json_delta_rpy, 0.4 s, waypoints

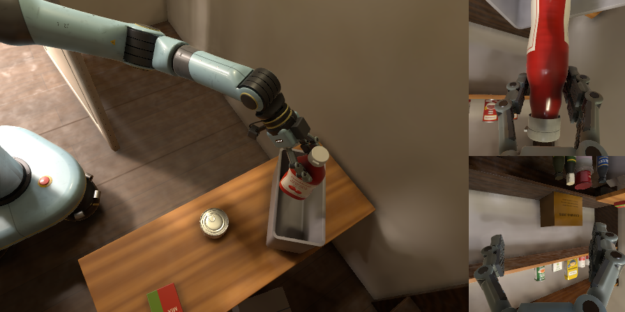R 606 -227 146, 72 48 -50, -56 83 -1, 104. L 632 750 317, 67 34 -66, -45 89 0, 49. Camera 780 367 928, -37 34 -86, 52 84 11

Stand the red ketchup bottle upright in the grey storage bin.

{"right": {"position": {"x": -0.3, "y": -0.2, "z": 0.2}, "rotation": {"roll": 0.1, "pitch": -0.2, "yaw": 0.1}}, "left": {"position": {"x": 2.9, "y": 29.5, "z": -5.5}, "rotation": {"roll": 0.2, "pitch": 0.1, "yaw": 7.8}, "grip": 0.37}}
